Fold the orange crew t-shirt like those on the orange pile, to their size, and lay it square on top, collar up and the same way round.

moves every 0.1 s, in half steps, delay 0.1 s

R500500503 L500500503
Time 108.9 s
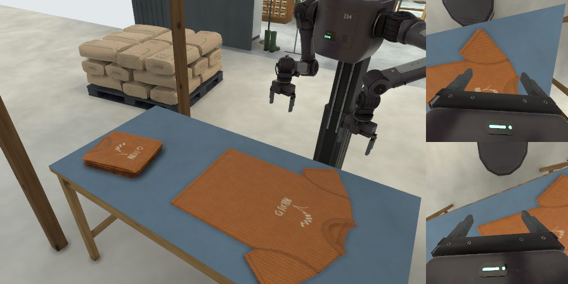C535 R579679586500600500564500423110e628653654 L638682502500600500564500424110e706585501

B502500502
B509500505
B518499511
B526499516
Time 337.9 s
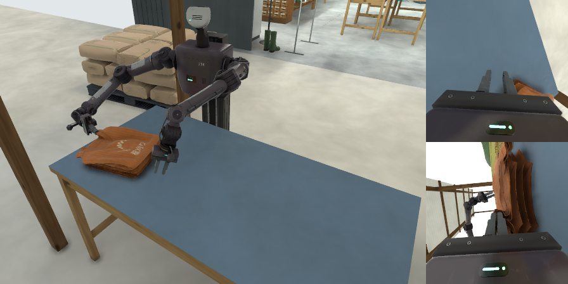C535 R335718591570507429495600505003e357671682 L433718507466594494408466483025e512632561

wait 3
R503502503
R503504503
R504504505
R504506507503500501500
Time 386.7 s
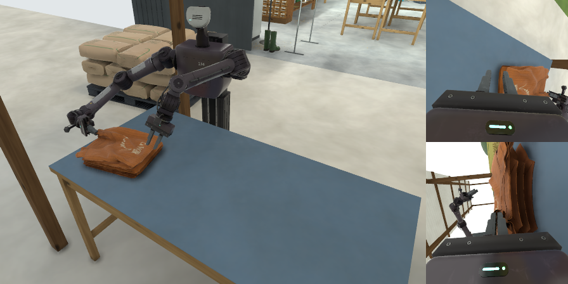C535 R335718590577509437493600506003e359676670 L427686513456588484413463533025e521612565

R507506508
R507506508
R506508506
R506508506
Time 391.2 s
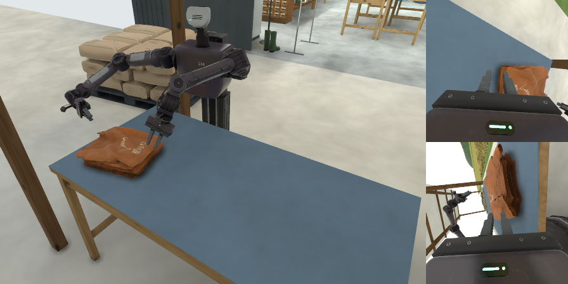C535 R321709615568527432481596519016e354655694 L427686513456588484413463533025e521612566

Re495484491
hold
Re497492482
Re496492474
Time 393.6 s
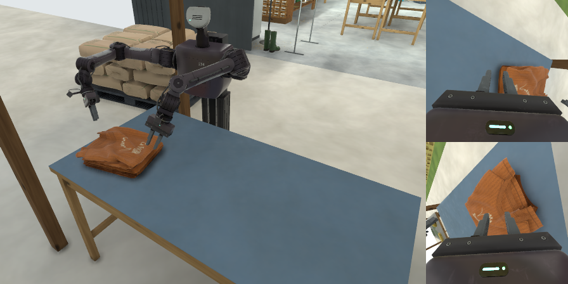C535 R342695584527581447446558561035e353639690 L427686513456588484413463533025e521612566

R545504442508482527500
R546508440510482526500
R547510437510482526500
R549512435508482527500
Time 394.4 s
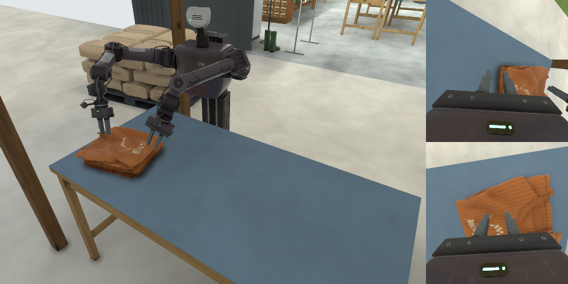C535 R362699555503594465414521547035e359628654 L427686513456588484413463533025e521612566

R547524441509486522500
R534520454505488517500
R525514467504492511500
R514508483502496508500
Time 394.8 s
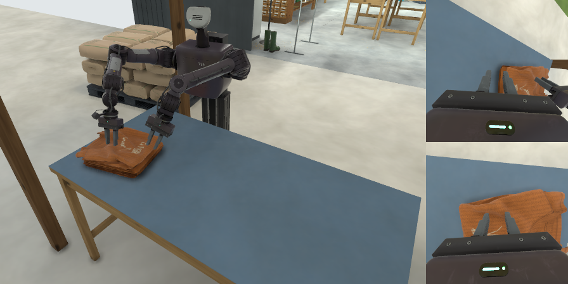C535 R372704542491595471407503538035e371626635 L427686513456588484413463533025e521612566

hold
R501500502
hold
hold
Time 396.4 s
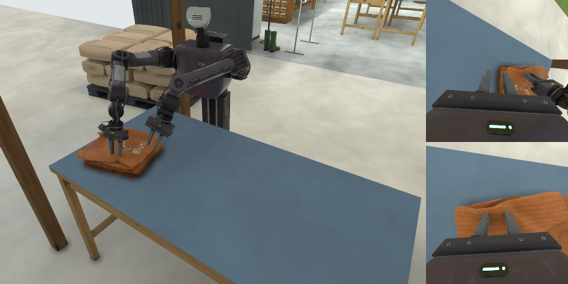C535 R376717538489595471407500536035e374632630 L427686513456588484413463533025e521612566

R508514498
R507512496
R507510496
R510510497
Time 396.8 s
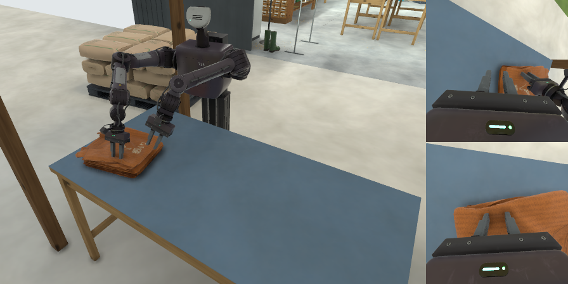C535 R377720537489595471407500536035e375634628 L427686513456588484413463533025e521612566

R513508496
R517506493
R516504491
R516504491
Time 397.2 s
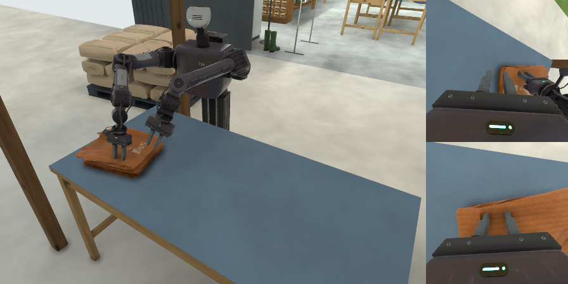C535 R380721535489595472407500536035e376635626 L427686513456588484413463533025e521612566

R515502493
R511500495
R506500498
R503500501
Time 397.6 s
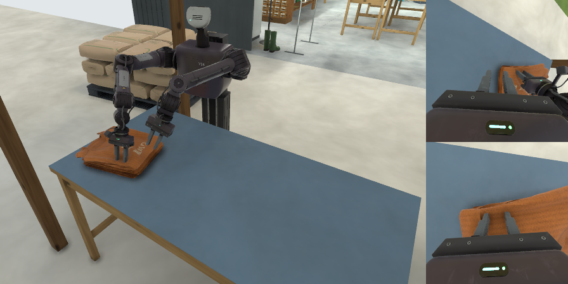C535 R382722533489595471407500536035e379636624 L427686513456588484413463533025e521612566

hold
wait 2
R501500504500504500500
R502500506500506500500
R504500507500508500500
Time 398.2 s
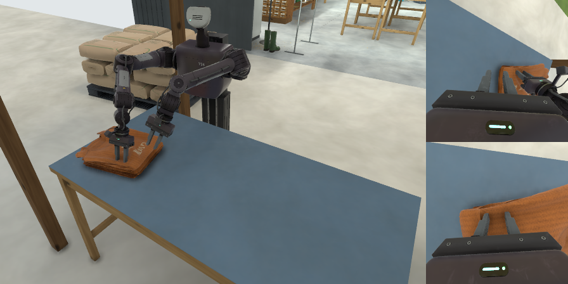C535 R382722534488595472407500538035e379636624 L427686513456588484413463533025e521612566

R503500510500510500500
R503502510500510500500
R503502510500510500500
R503500510500510500500
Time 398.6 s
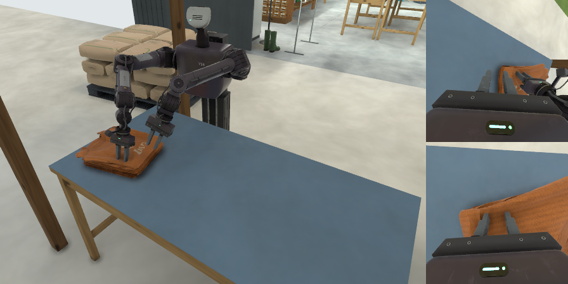C535 R383722535486595473410500544035e378636624 L427686513456588484413463533025e521612566

R502500508498510501500
R502500508500508500500
R504500507500506500500
R503500503500504500500
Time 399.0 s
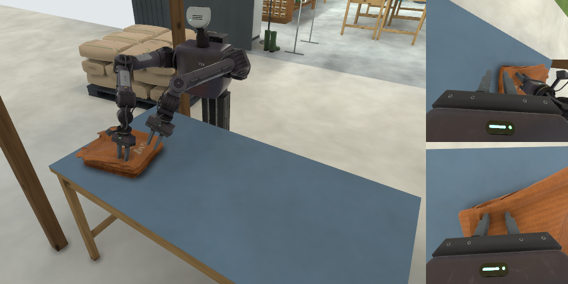C535 R383722537484595473414500550035e378636625 L427686513456588484413463533025e521612566

hold
hold
hold
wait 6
R501490502
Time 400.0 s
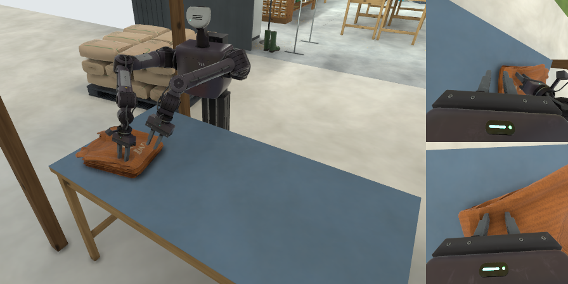C535 R383722537484595474414500551035e378636624 L427686513456588484413463533025e521612566

R501478502
R501466502
R499460503
R497460503
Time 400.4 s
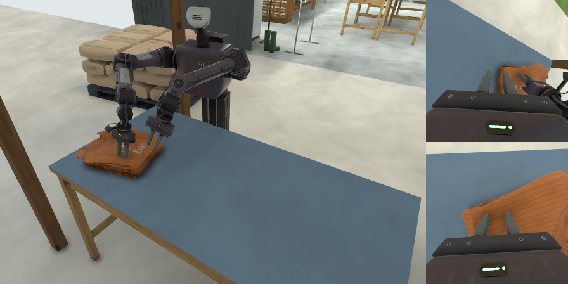C535 R383717537484595474414500551035e378634625 L427686513456588484413463533025e521612566

R493464504500498500500
R488470502500496500500
R482476503502494499500
R475478506502494499500
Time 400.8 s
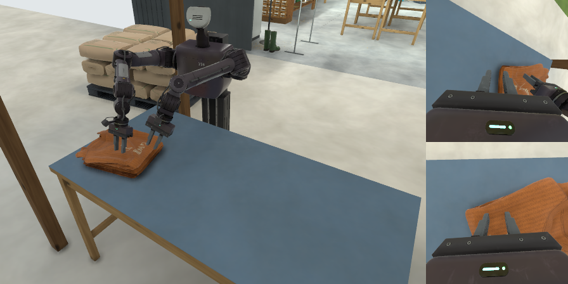C535 R381709537485595474413500549035e377630626 L427686513456588484413463533025e521612566

R468480506500494500500e495486510
R462482506500492500500
R456482507502492499500
R448486508501494497500
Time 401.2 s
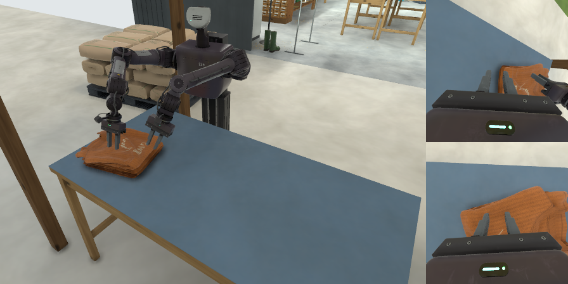C535 R373705538486595473410500544035e376627629 L427686513456588484413463533025e521612566

R442488508502494499500
R438490509502492499500
R436490509500492500500
R436494509500494500500
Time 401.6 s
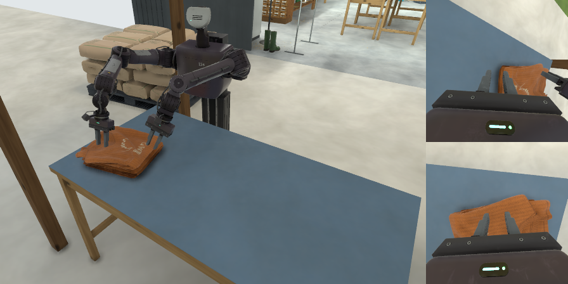C535 R360702539489596474408500539035e374627631 L427686513456588484413463533025e521612566

R440496508500496500500
R456498507500496500500
R470500505
R485500505
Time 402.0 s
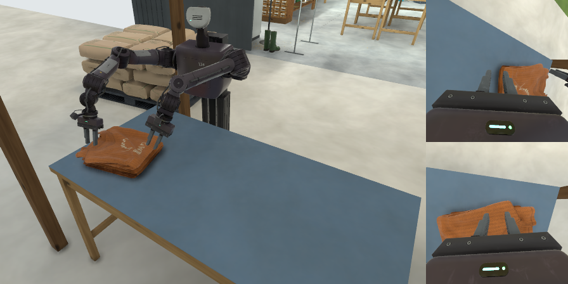C535 R348702541490596474407500536035e374628631 L427686513456588484413463533025e521612566

hold
hold
hold
R499502496
R496506489
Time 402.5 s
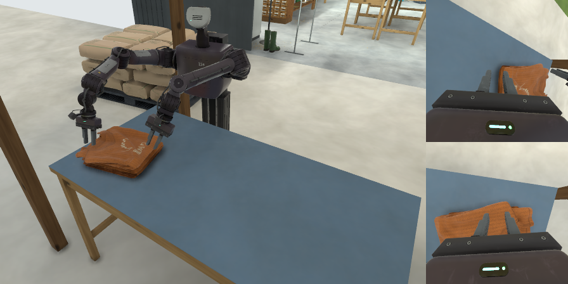C535 R346702541490596474407500536035e374628631 L427686513456588484413463533025e521612566

R496514480
R494518475498498501500
R492522473496500501500
R492526473
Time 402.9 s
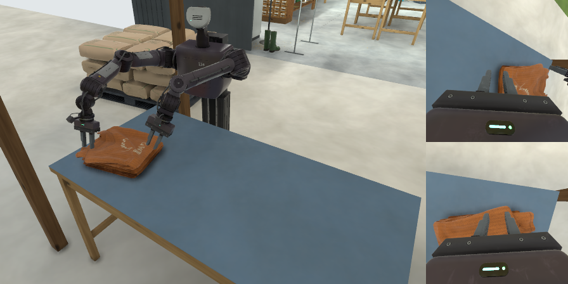C535 R345704536490596474407500536035e379631625 L427686513456588484413463533025e521612566

R492528475497500503500
R495528476
R495530483496500501500
R498530488
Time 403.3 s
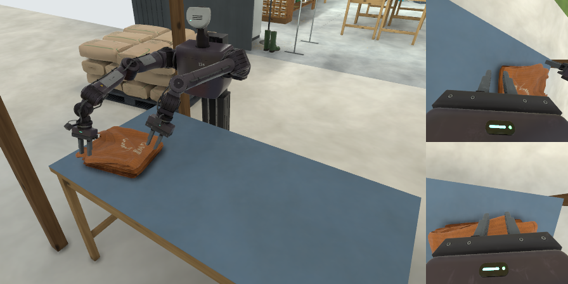C535 R343711530489595472407500536035e388640617 L427686513456588484413463533025e521612566

R499532496496500501500
R500532500
R501534504
R503534503
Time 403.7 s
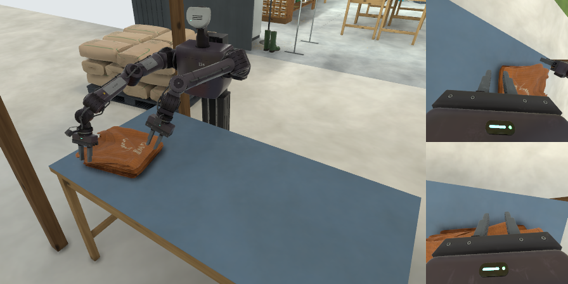C535 R342718528489595470407500536035e390646615 L427686513456588484413463533025e521612566

R504534505
R502530506
R502522506
R504514505
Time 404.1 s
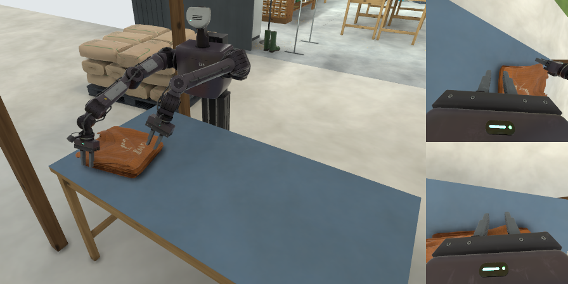C535 R342725528489595470407500536035e390650615 L427686513456588484413463533025e521612566

hold
hold
R501500504
hold
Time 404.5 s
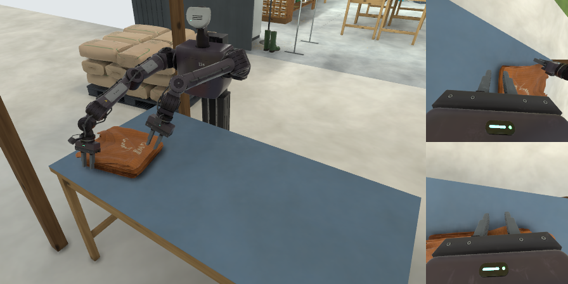C535 R342727528489595470407500536035e390651615 L427686513456588484413463533025e521612566

hold
hold
hold
R504498507
hold
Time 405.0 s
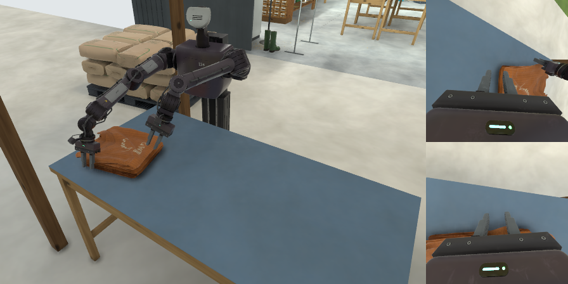C535 R342727528488595470407500536035e390651615 L427686513456588484413463533025e521612566

R502498506
hold
hold
R502500508
R501500510
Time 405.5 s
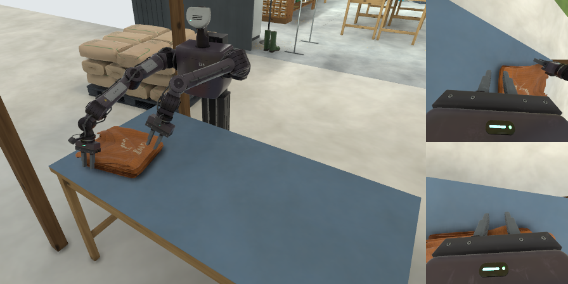C535 R342727529489595470407500536035e389650616 L427686513456588484413463533025e521612566

R502500514
R505498515
R503496518
R503498518
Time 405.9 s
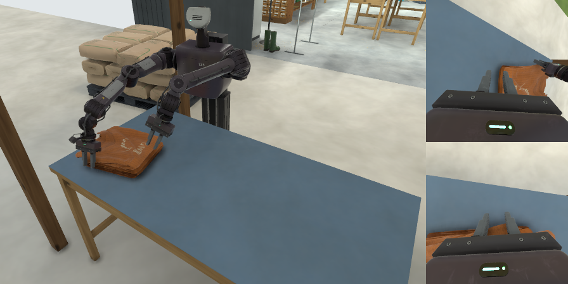C535 R342727531488595470407500536035e385648619 L427686513456588484413463533025e521612566

R503496518
R504496520
R502498520
R502498518
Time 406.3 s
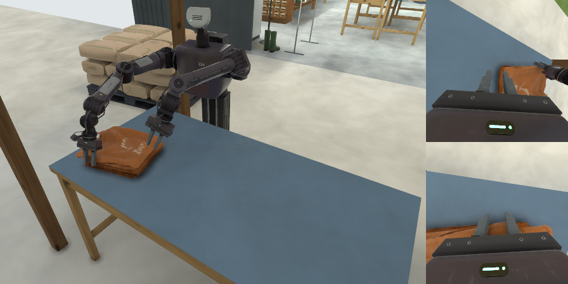C535 R343727534488595470407500536035e378645624 L427686513456588484413463533025e521612566

R502496518
R503496518
R503494518
R503494516
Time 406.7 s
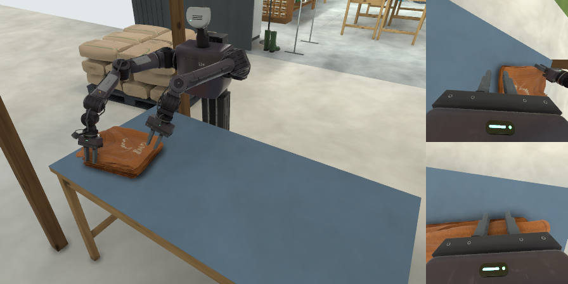C535 R343726538488595470407500536035e373643628 L427686513456588484413463533025e521612566

R502494514
R502496514
R502496512
R500498508
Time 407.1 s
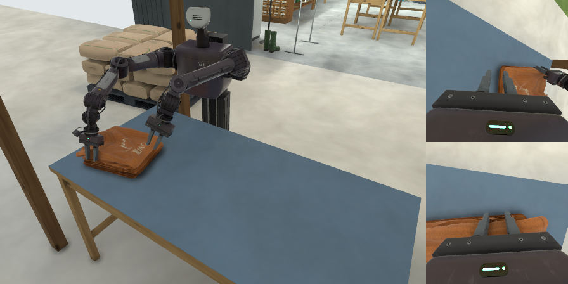C535 R343725540488595470407500536035e370641632 L427686513456588484413463533025e521612566

hold
hold
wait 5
R501502502
R501504504
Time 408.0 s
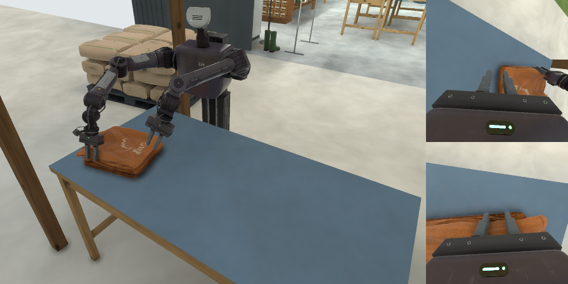C535 R343725541488595470407500536035e369641633 L427686513456588484413463533025e521612566

R501506504
R501506504
R502506506
R502504506
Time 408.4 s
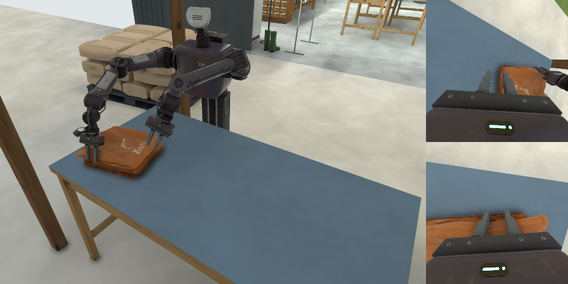C535 R343726542488595470407500536035e369642633 L427686513456588484413463533025e521612566

R501502504
hold
hold
R500500500
R498500494
